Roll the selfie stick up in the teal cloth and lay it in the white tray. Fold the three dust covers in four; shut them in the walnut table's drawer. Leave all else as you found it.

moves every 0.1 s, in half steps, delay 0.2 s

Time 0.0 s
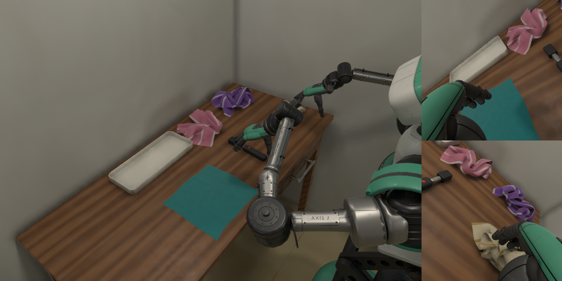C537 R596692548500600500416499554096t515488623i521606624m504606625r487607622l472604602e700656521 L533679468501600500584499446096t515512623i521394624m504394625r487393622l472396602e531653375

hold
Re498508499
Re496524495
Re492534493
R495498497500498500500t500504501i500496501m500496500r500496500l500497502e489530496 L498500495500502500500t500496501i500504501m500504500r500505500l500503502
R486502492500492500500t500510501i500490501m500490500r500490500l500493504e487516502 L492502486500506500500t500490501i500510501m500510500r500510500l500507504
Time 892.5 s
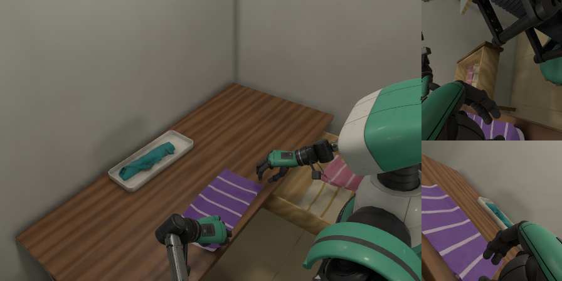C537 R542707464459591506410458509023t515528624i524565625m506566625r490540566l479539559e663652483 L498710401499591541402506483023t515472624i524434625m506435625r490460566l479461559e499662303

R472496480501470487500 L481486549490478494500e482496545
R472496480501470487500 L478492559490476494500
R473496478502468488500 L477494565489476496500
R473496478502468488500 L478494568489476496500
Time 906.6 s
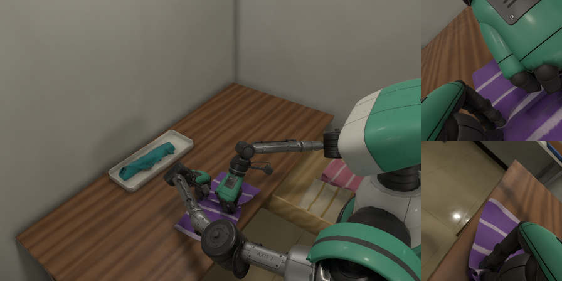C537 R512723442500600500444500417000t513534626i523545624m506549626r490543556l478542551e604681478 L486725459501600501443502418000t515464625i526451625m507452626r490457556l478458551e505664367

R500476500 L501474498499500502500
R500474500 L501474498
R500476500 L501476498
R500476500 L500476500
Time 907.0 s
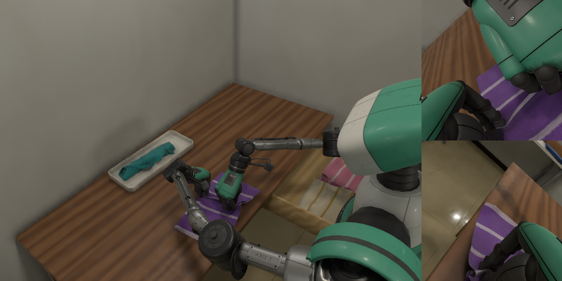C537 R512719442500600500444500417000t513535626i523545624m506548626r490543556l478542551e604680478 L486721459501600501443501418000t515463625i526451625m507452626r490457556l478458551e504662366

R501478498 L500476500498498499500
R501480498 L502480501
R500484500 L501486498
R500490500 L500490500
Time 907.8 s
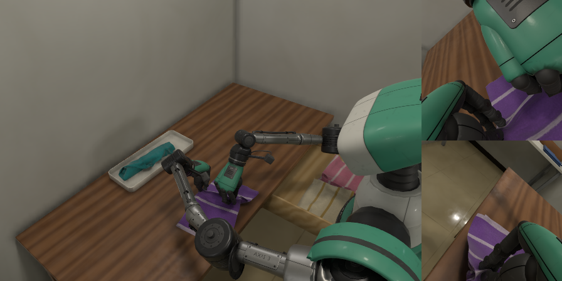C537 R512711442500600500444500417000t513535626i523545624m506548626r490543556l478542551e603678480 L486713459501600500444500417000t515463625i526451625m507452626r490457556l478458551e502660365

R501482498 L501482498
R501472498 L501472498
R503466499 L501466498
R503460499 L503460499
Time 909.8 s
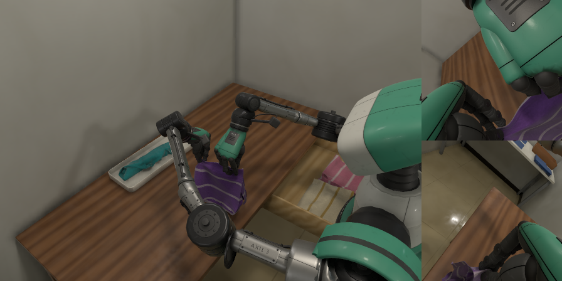C537 R513676441500600500444500417000t513535626i523545624m506548626r490543556l478542551e595665483 L487677459501600500444501417000t515463625i526451625m507452626r490457556l478458551e498644363

hold
hold
hold
hold
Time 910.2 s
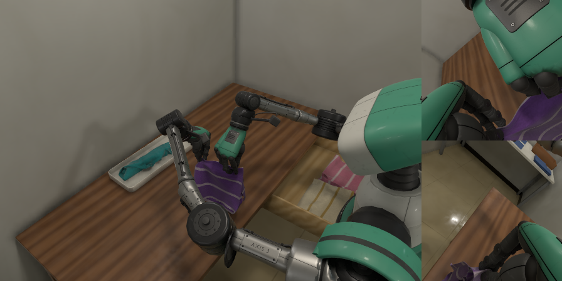C537 R513675441500600500444500417000t513535626i523545624m506548626r490543556l478542551e595664483 L487676459501600500444500417000t515463625i526451625m507452626r490457556l478458551e498644364

hold
B495500500
B481500500
B466500500
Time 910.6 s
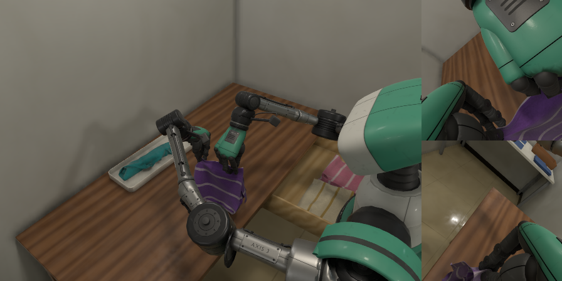C537 R513675441500600500444500417000t513535626i523545624m506548626r490543556l478542551e595664483 L487676459501600500444500417000t515463625i526451625m507452626r490457556l478458551e498644364

L511490492501502503500 B457500500
R514490492501500503500 B457500500
B466500500
R493506505 B482500500
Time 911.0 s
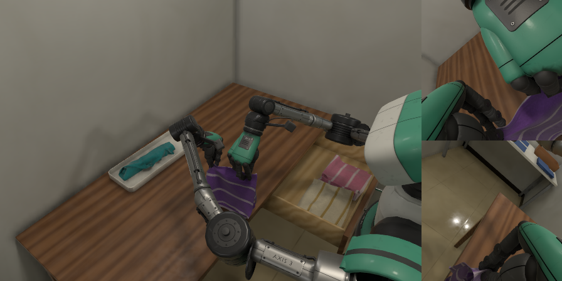C537 R525675433500600500444500417000t513535626i523545624m506548626r490543556l478542551e605664476 L500676450500600500444500417000t515463625i526451625m507452626r490457556l478458551e509644357

R486508508 B496496496
B502486486
B501473475
B499461465
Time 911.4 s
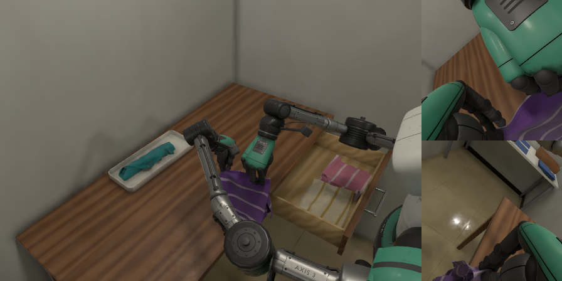C537 R532675430500600500443500418000t513535626i523545624m506548626r490543556l478542551e614664471 L506676448500600500443500418000t515463625i526451625m507452626r490457556l478458551e517644352

B497452457
L511496504 B497447452
Lt503469486i494511495 B497446451
B498448452
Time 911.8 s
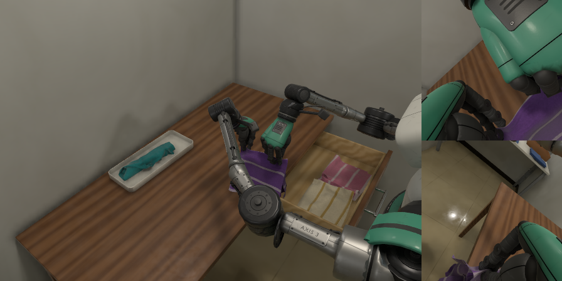C537 R552675455500600500434500425000t513535626i523545624m506548626r490543556l478542551e634664485 L529676475500600500434500425000t515463625i526452625m507452626r490457556l478458551e526644376

B498454457
B499462464
Li495512494 B499472474
B500485486
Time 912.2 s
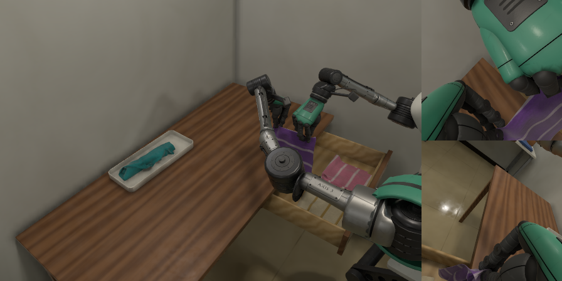C537 R583675484500600499424499436000t513535626i523545624m506548626r490543556l478542551e673664501 L563676507500600499423499436000t515463625i525451625m507452626r490457556l478458551e548644412

hold
hold
hold
hold
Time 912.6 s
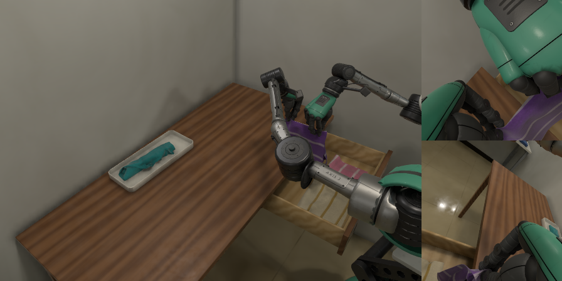C537 R588675488500600499422499437000t514535626i523545624m506548626r490543556l478542551e679664503 L569676511500600500422500438000t515463625i524451625m507452626r490457556l478458551e551644418

hold
hold
hold
hold
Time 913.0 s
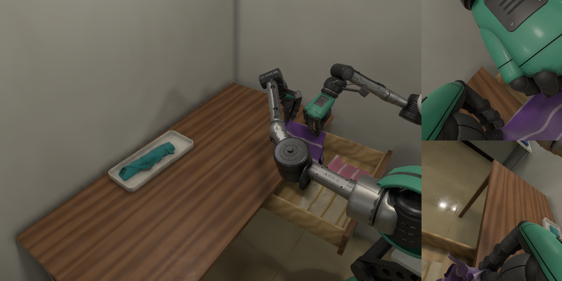C537 R588675487500600500422500437000t514535626i523545624m506548626r490543556l478542551e678664503 L568676511500600500422500438000t515463625i524451625m507452626r490457556l478458551e551644417

hold
hold
hold
hold
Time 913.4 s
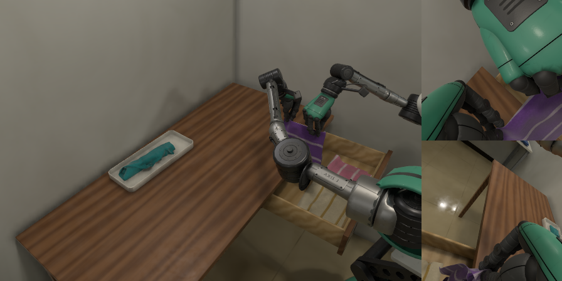C537 R587675487500600500422500437000t514535626i523545624m506548626r490543556l478542551e678664503 L568676511500600500422500438000t515463625i524451625m507452626r490457556l478458551e551644417

hold
hold
hold
hold
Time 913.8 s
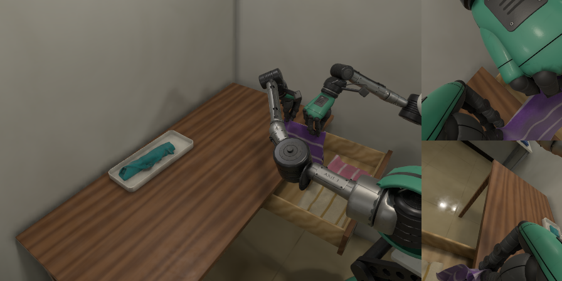C537 R587675487500600500422500437000t514535626i523545624m506548626r490543556l478542551e678664503 L568676511500600500422500438000t515463625i524451625m507452626r490457556l478458551e551644417

hold
hold
hold
hold
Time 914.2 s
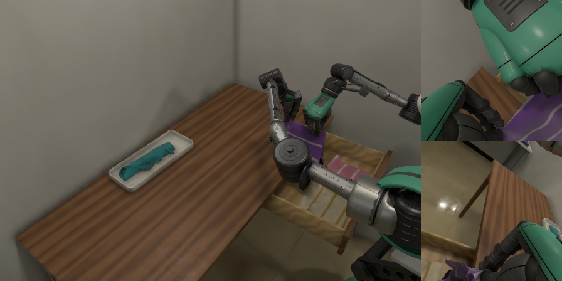C537 R587675487500600500422500437000t514535626i523545624m506548626r490543556l478542551e678664503 L568676511500600500422500438000t515463625i524451625m507452626r490457556l478458551e551644417

hold
hold
hold
hold
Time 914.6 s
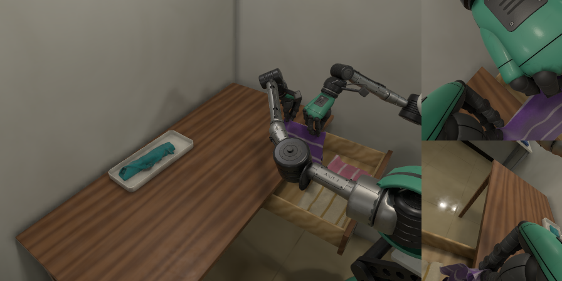C537 R587675487500600500422500437000t514535626i523545624m506548626r490543556l478542551e678664503 L568676511500600500422500438000t515463625i524451625m507452626r490457556l478458551e551644417

hold
hold
hold
hold
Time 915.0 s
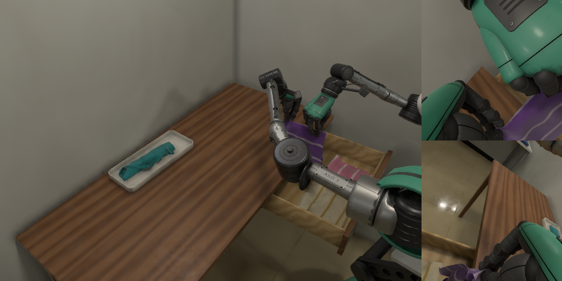C537 R587675487500600500422500437000t514535626i523545624m506548626r490543556l478542551e678664503 L568676511500600500422500438000t515463625i524451625m507452626r490457556l478458551e551644417

hold
hold
hold
hold
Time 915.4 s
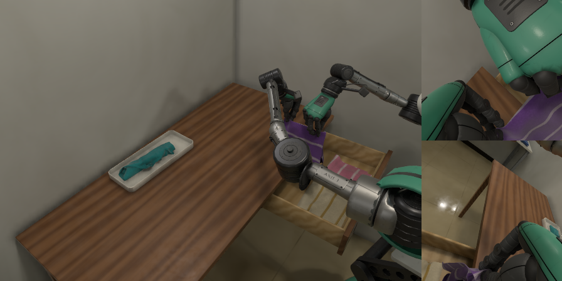C537 R587675487500600500422500437000t514535626i523545624m506548626r490543556l478542551e678664503 L568676511500600500422500438000t515463625i524451625m507452626r490457556l478458551e551644417

hold
hold
hold
hold
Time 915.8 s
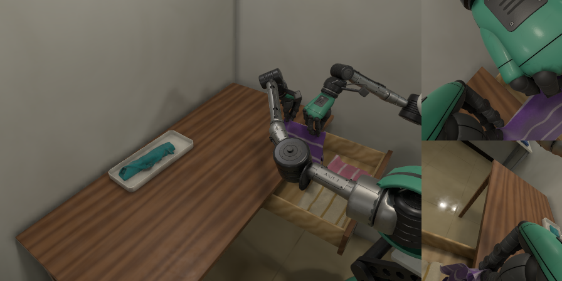C537 R587675487500600500422500437000t514535626i523545624m506548626r490543556l478542551e678664503 L568676511500600500422500438000t515463625i524451625m507452626r490457556l478458551e551644417

hold
hold
hold
hold
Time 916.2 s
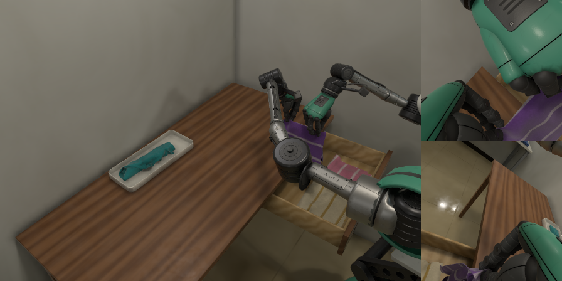C537 R587675487500600500422500437000t514535626i523545624m506548626r490543556l478542551e678664503 L568676511500600500422500438000t515463625i524451625m507452626r490457556l478458551e551644417

hold
hold
hold
hold
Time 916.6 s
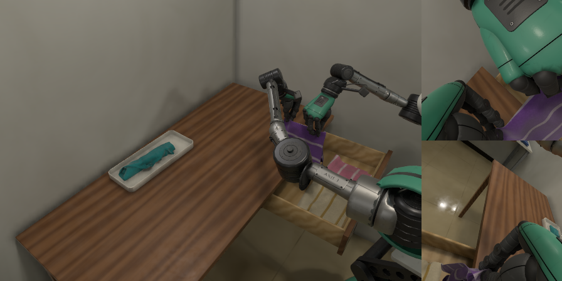C537 R587675487500600500422500437000t514535626i524545624m506548626r490543556l478542551e678664503 L568676511500600500422500438000t515463625i524451625m507452626r490457556l478458551e551644417

hold
hold
hold
hold
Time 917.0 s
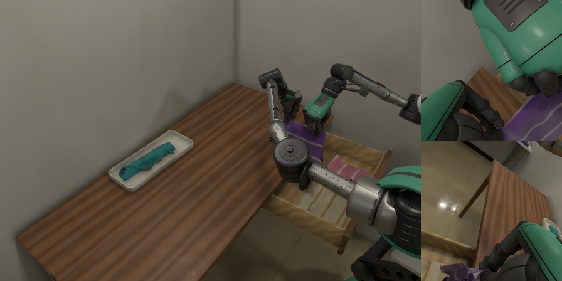C537 R587675487500600500422500437000t514535626i524545624m506548626r490543556l478542551e678664503 L568676511500600500422500438000t515463625i524451625m507452626r490457556l478458551e551644417

hold
R509502492500498500500 L508500491499498502500
R519504483499496502500 L514504478499496502500
R527506472499492502500 L521506466497492501500
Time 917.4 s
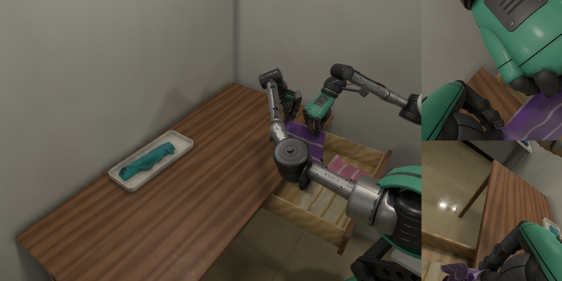C537 R588675487500600500422500437000t514535626i524545624m506548626r490543556l478542551e678664503 L568676511500600500422500437000t515463625i524451625m507452626r490457556l478458551e551644417

R536508465497490501500 L528508458496490503500
R540508461497490501500 L533508454496490503500
R541508459496490503500 L534510452496490503500
R541510459496488503500 L532508451495490504500
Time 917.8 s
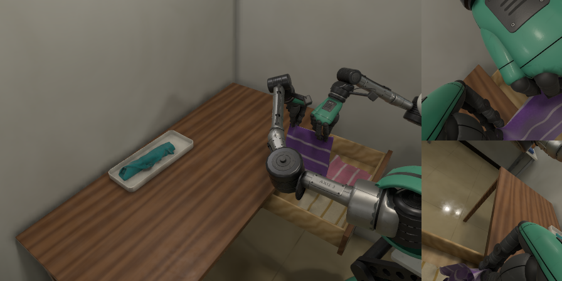C537 R594677481499600498426498433000t514535626i524545624m506548626r490543556l478542551e683666503 L573678503498600498426497433000t515463625i524451625m507452626r490457556l478458551e546646411

R541510459497488501500 L532510451495488504500e478500465
R540510461497490501500 L534510452496488503500e480498466
R540510461496490503500 L534508452496490503500
R538512462496490503500 L531512453495490504500
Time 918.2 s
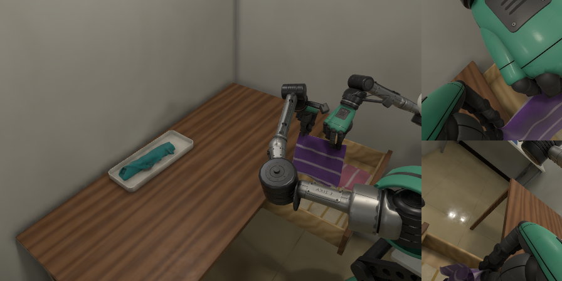C537 R603679472497600497432496427000t513535626i523545624m506548626r490543556l478542551e691669502 L580680493495600495432493427000t515463625i524451625m507452626r490457556l478458551e540648402

R534518464496490503500 L526516457493492505500
R523528472493492505500 L519528467490494506500
R512540479490496506500 L508538477488496509500
R501548487489498508500 L499548486484498512500
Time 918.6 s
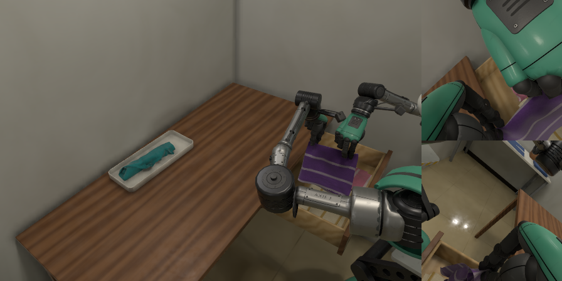C537 R610682463495600494438492422000t513535626i523545624m506548626r490543556l478542551e698672500 L586683483492599491438488423000t515463625i524451625m507452626r490457556l478458551e537648397

R494554490488500509500 L496554491481498513500
R494556490488500509500 L493554492483500514500
R494554490488500509500 L492552491483500514500e509500517
R492546486491500508500 L491546488484500512500
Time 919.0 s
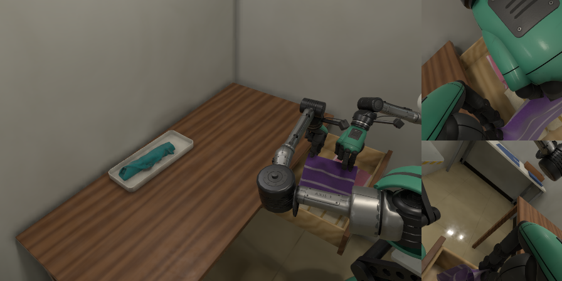C537 R610693460489598485440481423000t513535626i523545624m506548626r490543556l478542551e705677496 L586694479484596479441474424000t515463625i524451625m507452626r490457556l478458551e538650398

R489538482493500505500 L488538484488500509500
R486530480495500504500 L486532480493500508500
R482526479496500503500 L482526479495500504500
R483522477496500503500 L482522479496500503500
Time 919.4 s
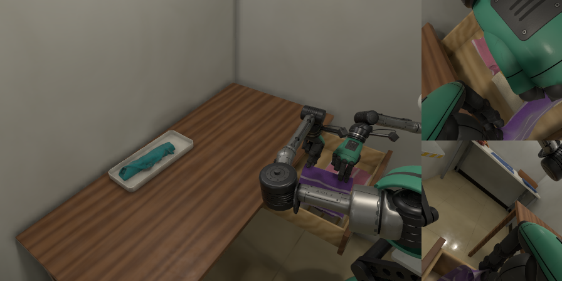C537 R608703457484596479441473424000t513535626i523545624m506548626r490543556l478542551e708682491 L583704476476592469443461427000t515463625i524451625m507452626r490457556l478458551e540651401

R483520477 L484522480496500503500
R487518479498500503500 L486518480496500503500
R491514483 L488514484496500503500
R494508490 L492508491
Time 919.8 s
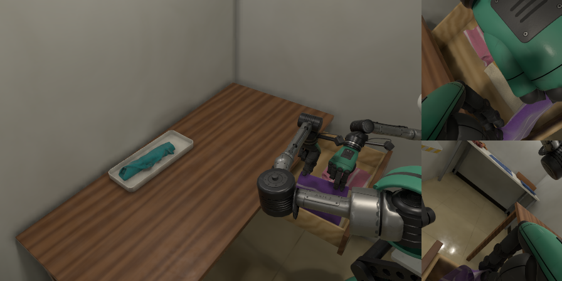C537 R603708451482595476442470425000t513535626i523545624m506548626r490543556l478542551e705686489 L579709470474590466445457429000t515463625i524451625m507451626r490457556l478458551e538653397

R496504495 L496504495
R499502497
hold
L500500500
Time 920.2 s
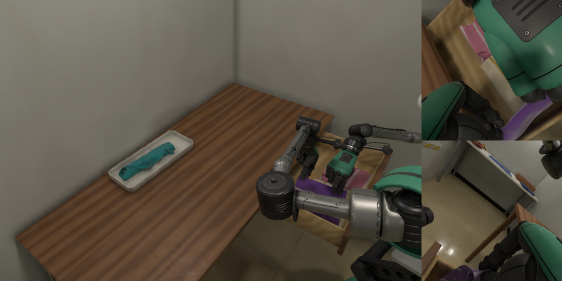C537 R602709450481595476442469425000t513535626i523545624m506548626r490543556l478542551e704687488 L578710469473590466445456429000t515463625i524451625m507451626r490457556l478458551e538653396

hold
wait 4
R503504504 L501504503
R503510506 L503510506
R505516512 L505516512
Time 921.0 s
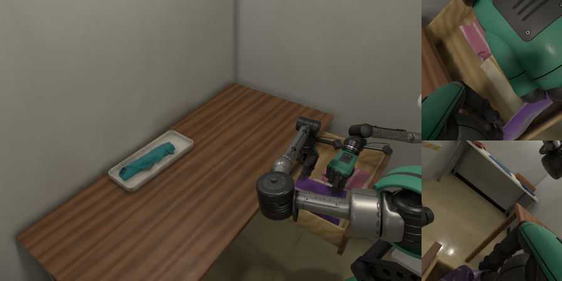C537 R602709450481595476442469425000t513535626i523545624m506548626r490543556l478542551e704687488 L578710469473590465445456429000t515463625i524451625m507451626r490457556l478458551e538653395

R507520516 L507520516
R509520517 L509520517
R513518519 L513516519
R515516522 L515514522
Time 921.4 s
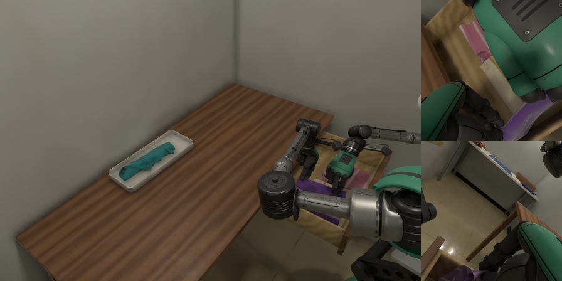C537 R603713452481595476442469425000t513535626i523545624m506548626r490543556l478542551e706687487 L579714471473590465445456429000t515463625i524451625m507451626r490457556l478458551e539655398

R517512523498500499500 L517514523
R518512521 L517512523
R518512521 L518512521
R519514522 L518512521
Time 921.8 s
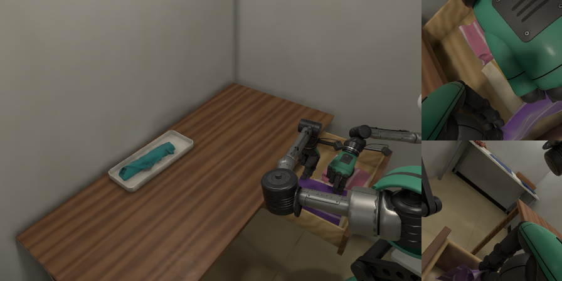C537 R606716457481595476442469425000t513535626i523545624m506548626r490543556l478542551e709686487 L582717476473590465445456429000t515463625i524451625m507451626r490457556l478458551e542657402

R518514521 L517514523e516500525
R518516521 L517516523
R518518521499500502500 L515518522
R518520521e516490500 L516520520
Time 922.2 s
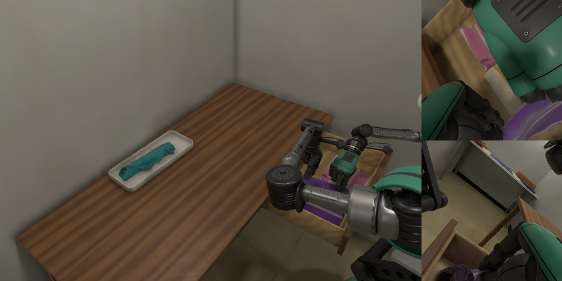C537 R610719462481595475442469425000t513535626i523545624m506548626r490543556l478542551e713685487 L586721481473590465445456429000t515463625i524451625m507451626r490457556l478458551e546658408

R518522521 L516522520
R516524520 L516522520
R516524520 L516522520503500499500
R518522521 L516522520
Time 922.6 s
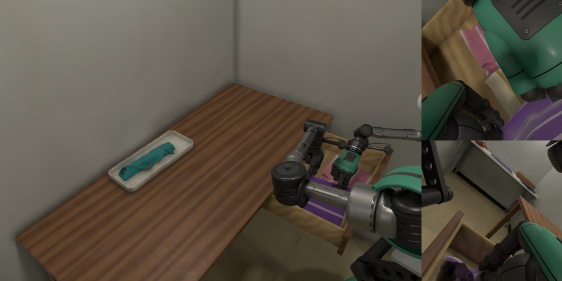C537 R614724467480595475442468425000t513535626i523545624m506548626r490543556l478542551e716683486 L590725485473590465445456429000t515463625i524451625m507451626r490457556l478458551e550660412

R518520521497500501500 L516522520
R515518518 L513518519
R511516513500500500500 L510514515
R507510508 L507510508
